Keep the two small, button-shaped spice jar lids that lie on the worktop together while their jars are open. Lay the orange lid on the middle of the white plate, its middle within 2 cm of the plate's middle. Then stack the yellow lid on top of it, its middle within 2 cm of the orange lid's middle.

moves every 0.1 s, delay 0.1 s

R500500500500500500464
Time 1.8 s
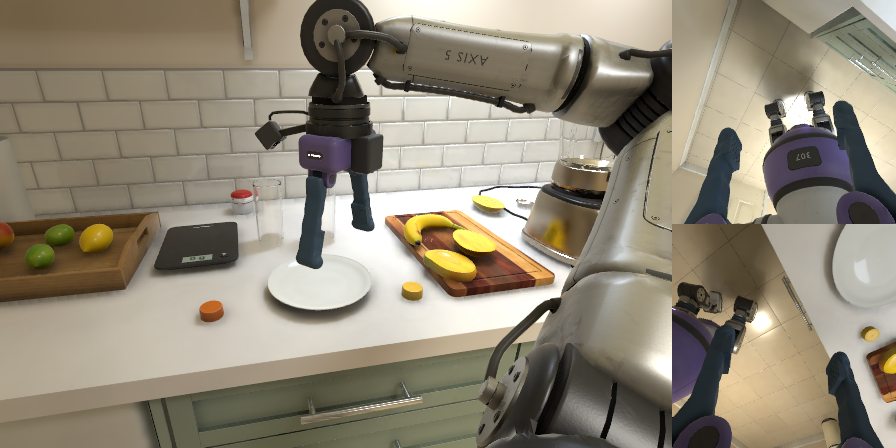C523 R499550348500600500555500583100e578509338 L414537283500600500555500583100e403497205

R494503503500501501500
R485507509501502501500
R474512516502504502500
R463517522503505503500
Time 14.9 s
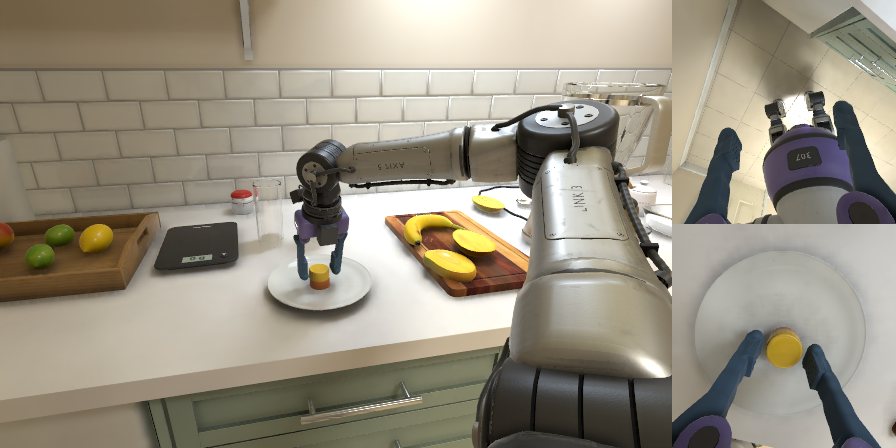C523 R491591403494598520595500532056e563523354 L414537283500600500555500583100e403497205

R500498500
R500491500
R500482500
R501471496
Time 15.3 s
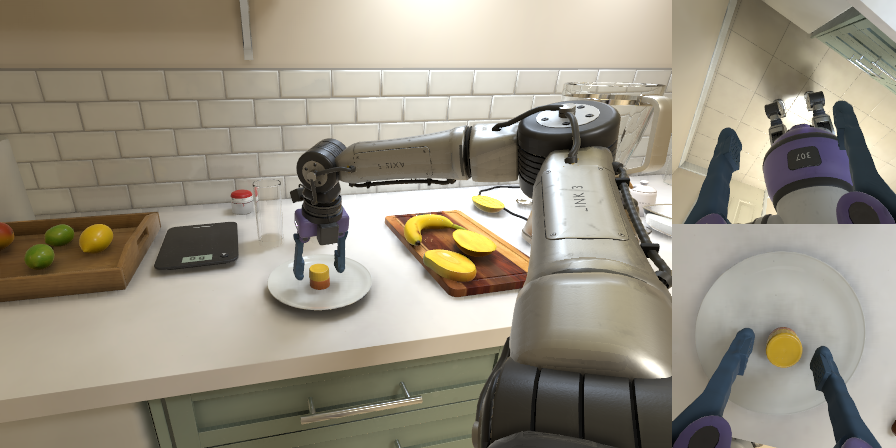C523 R491589403494598520595500532063e564523353 L414537283500600500555500583100e403497204

R503464491
R506464484
R508469479
R507479480
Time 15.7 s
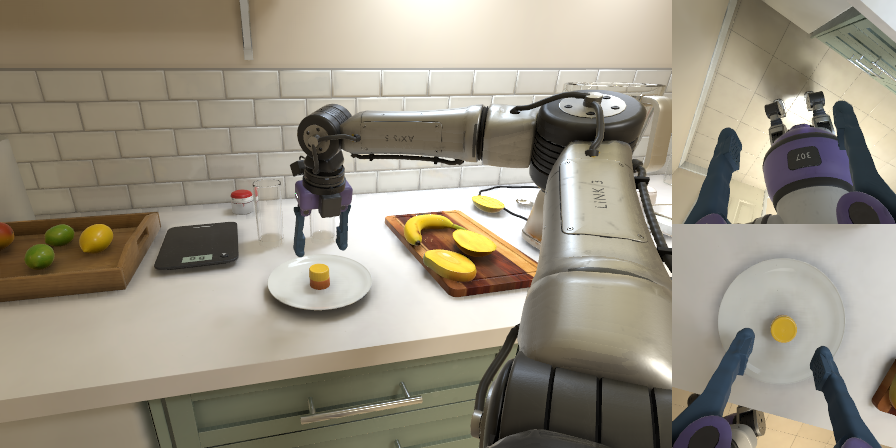C523 R492575399493598520595500532063e567520351 L414537283500600500555500583100e403497205

R505487485e508506498
R503495492e504505500
hold
hold
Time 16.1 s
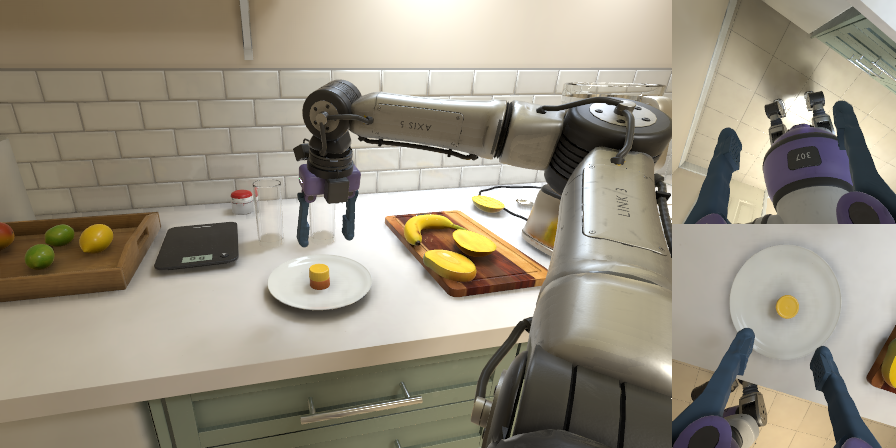C523 R495568393493598520595500532063e571522349 L414537283500600500555500583100e403497205

hold
hold
hold
hold
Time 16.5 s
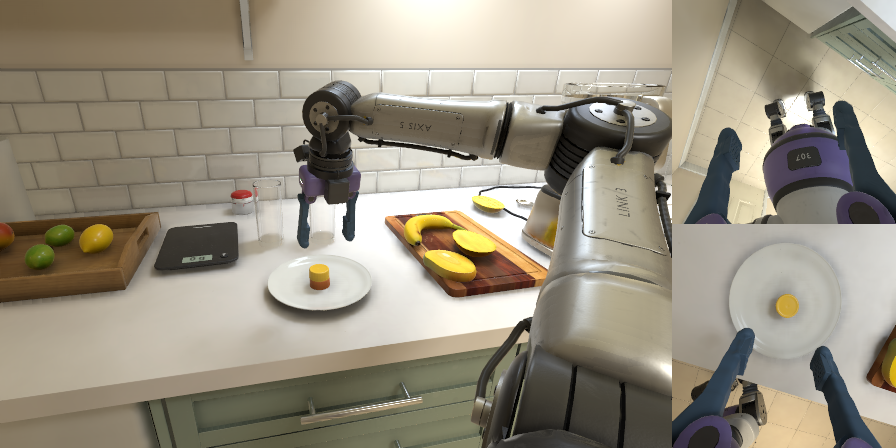C523 R495568393494598520595500532063e571522349 L414537283500600500555500583100e403497205

hold
hold
hold
hold
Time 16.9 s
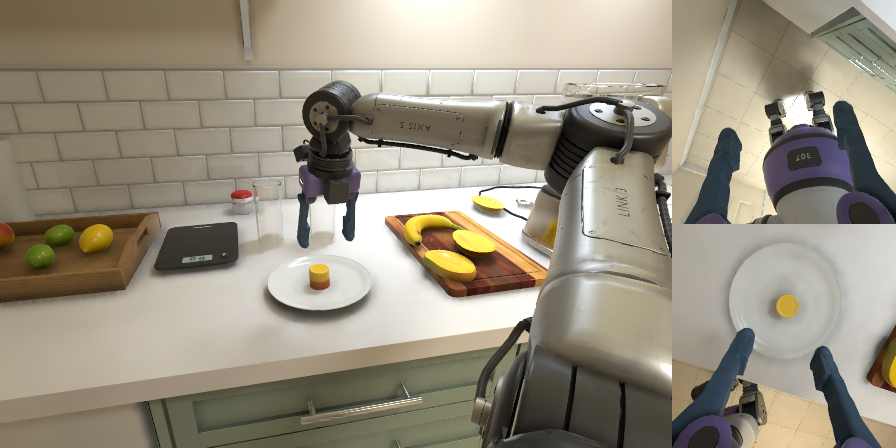C523 R495568393494598520595500532063e571522349 L414537283500600500555500583100e403497204

done
